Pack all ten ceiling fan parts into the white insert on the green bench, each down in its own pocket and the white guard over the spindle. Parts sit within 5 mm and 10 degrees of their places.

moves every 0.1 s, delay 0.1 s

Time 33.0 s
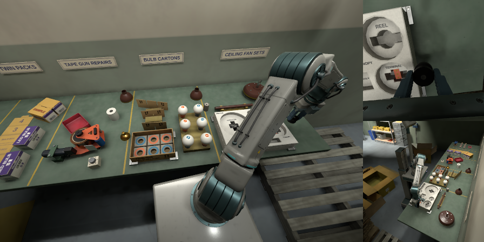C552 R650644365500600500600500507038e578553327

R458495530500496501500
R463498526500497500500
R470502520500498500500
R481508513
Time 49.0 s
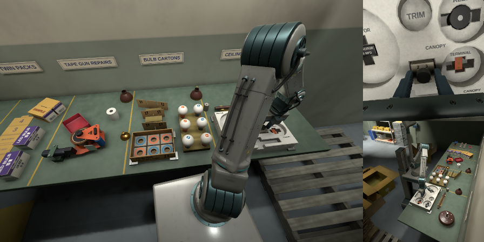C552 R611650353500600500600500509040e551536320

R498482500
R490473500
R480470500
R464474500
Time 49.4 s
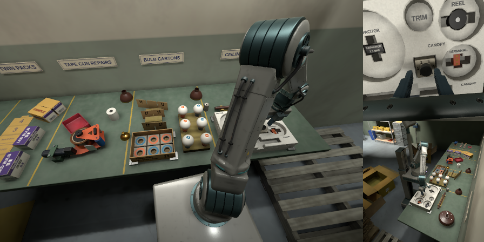C552 R607641353500600500600500509040e546531314

R452482499e473483471
R445490499500499501500
R443496500500499501497
R443499500
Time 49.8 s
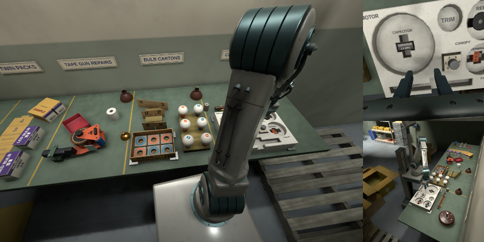C552 R586636353500600500600500510037e537525301

R443500499
R443500499499499500500
R444500499
R443500500
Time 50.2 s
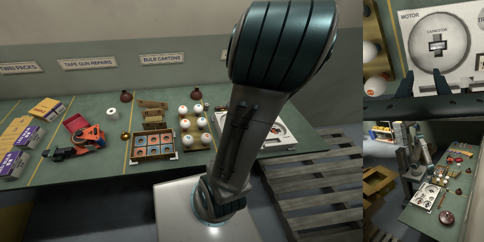C552 R563636353500600500599500511037e533522290

R443500499
R443500499500499501500
R443500499
R444500499
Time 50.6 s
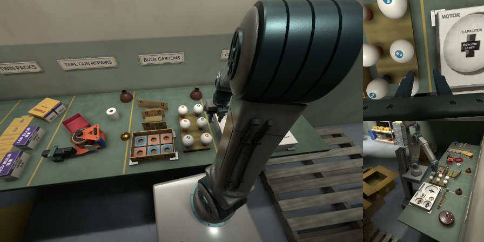C552 R539636352500600500599500511037e531521285

R443499499
R443499499500499500500
R443500499
R444500500
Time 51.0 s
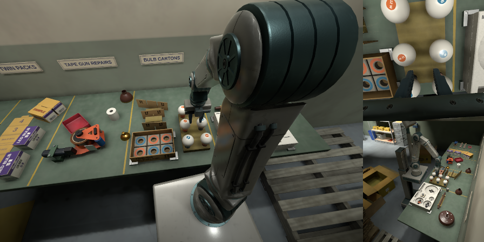C552 R515636352500600500599500512037e527521284

R444500499
R443500499
R443500499500499501500
R443500500e474506507
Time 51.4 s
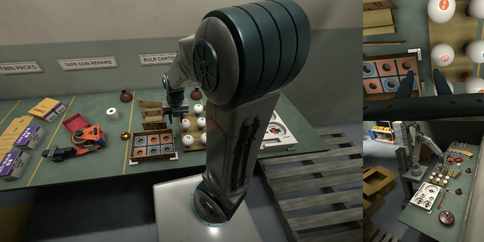C552 R492636351500600500599500513037e520522288

R443500499
R443500498500499500500
R444499499
R444499500
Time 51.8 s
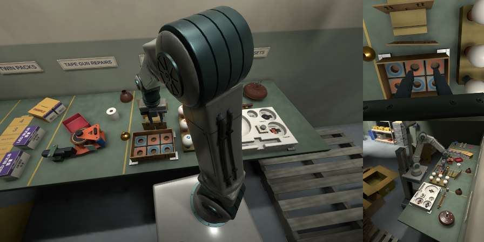C552 R471636351500600500599500514037e511524290

R443500499
R443500498
R444501499500499501500
R446507499
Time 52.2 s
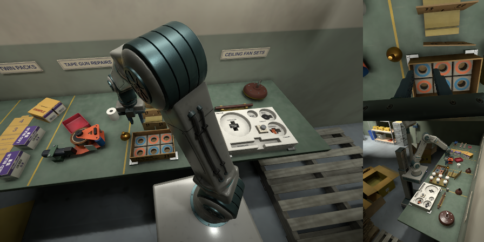C552 R448635350500600500599500514037e499529293

R450515499
R460527499
R472535500
R485535500
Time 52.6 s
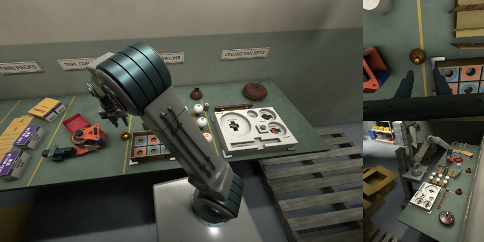C552 R429644350500600500599500515037e485537297

R494527500
R499514500
R501505500
hold
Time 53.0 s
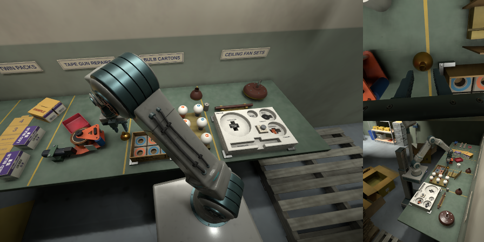C552 R426653350500600500599500515037e479543300

hold
R500506501500500500497
R499512502
R498518502500500500497e490509503
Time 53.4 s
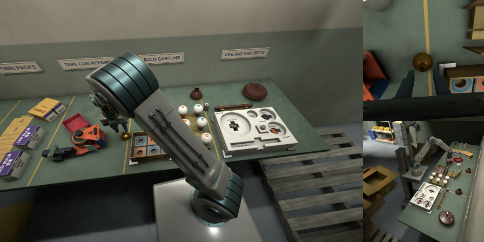C552 R426655350500600500599500515034e479543300

R499518502500500500500
R500515501500500500497
R500511501
R500506500500500500497
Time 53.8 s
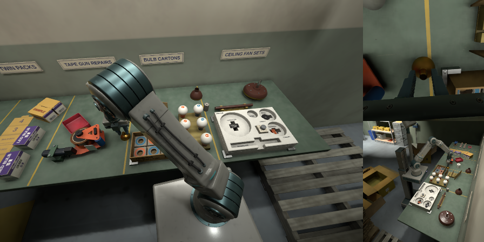C552 R426661350500600500599500515029e475547302

R500503499
R500501500500500500497
hold
R500500500500500500497
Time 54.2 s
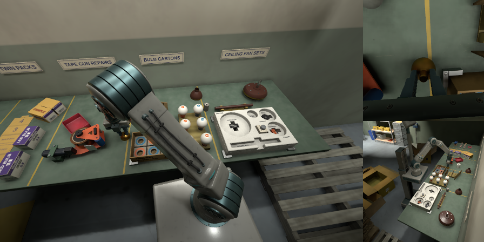C552 R425663350500600500599500515023e474548303

hold
R500499500500500500497
hold
R501500500500500500497
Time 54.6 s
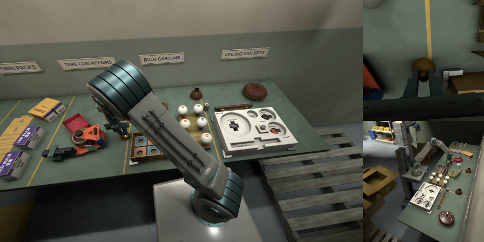C552 R425663350500600500599500515017e474548302

R501500500
R500495500500500500497
R500486500
R502472500
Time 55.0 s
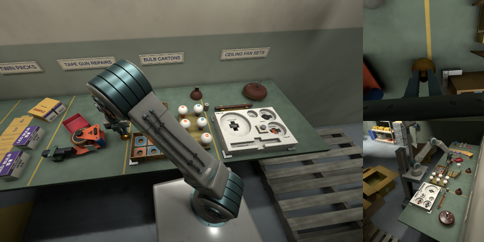C552 R426660350500600500599500515014e476547302

R506459501
R514451502500501500500
R523449503500503500500
R533454505500505500500
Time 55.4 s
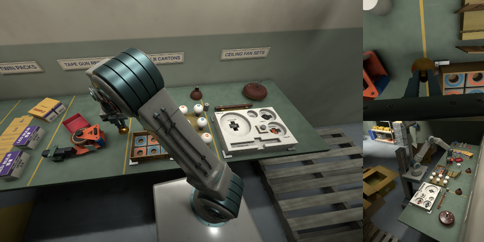C552 R431642351500600500599500513014e485538297

R541461507500506500500
R548469508500507499500
R553476508499508499500
R554483508499509500500
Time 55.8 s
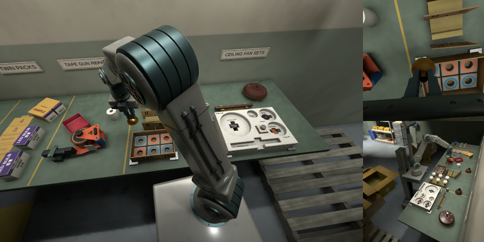C552 R449628354500600500600500503014e499529293

R556487509500510500500
R557491509500511500500
R557494509500511499500
R557498510500510499500
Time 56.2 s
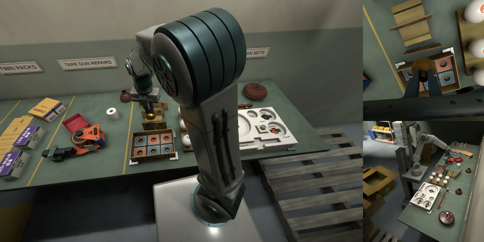C552 R473624358499600500599501488014e512524290

R557500510500510499500
R558501509500510500500
R558502509500510500500
R557504509500510500500
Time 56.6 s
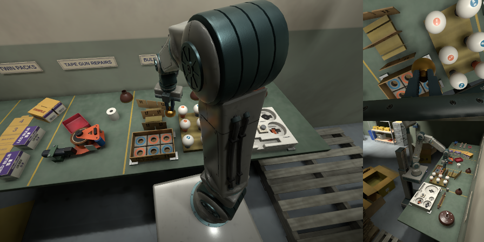C552 R497624362499600500597501474014e520522288

R557506510500511500500
R557506509500511499500
R557507509500510499500
R557507510500510500500e501503511
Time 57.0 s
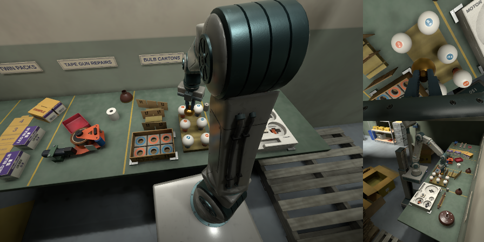C552 R520627366500600500592500460014e524522290

R557508510500510500500
R556508510500510499500
R557507509500510499500
R557507509500511500500
